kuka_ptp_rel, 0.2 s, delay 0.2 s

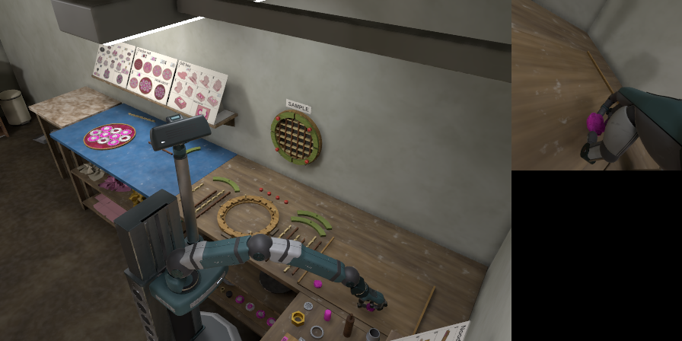R joints -31 61 54 28 0, 712 403 41, 0 0 -100, 86 51 0, 20, tips 17 22 106, 17 71 107, 7 43 67. Torso joints 514. Base. Camera 896 -579 1393, -50 64 -59, 79 61 -1

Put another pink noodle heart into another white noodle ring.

PTP_REL {A1 -2.69, A2 -6.02, A3 9.81, A4 -3.65, A5 -0.06}
GRIP(5.0)
SET_middle({middle_x 0.0, middle_y 0.0, middle_z -2.7})
